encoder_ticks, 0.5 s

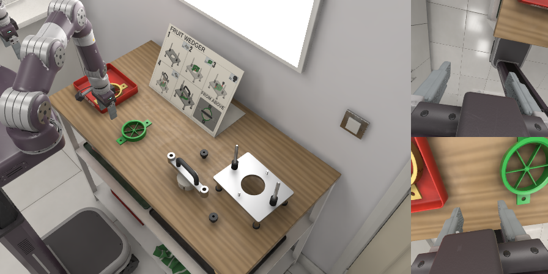R joints -33 66 6 101 -1 7 35, 378 20 983, 1 0 -100, 0 -100 0, 60. L joints 50 10 36 118 0 15 -49, 239 399 1155, 0 1 -100, 0 -100 -1, 94. Torso joints 967. Base. Camera -91 -1000 2129, 44 44 -78, 71 -70 0
1668,2799,2117,3193,2033,2123,2445,60,2612,2163,2462,3393,2044,2216,1487,94,967,0,0,2048

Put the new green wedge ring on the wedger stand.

1792,2811,2139,3305,2081,1979,2273,60,2614,2145,2503,3364,2045,2221,1485,94,970,0,0,2048
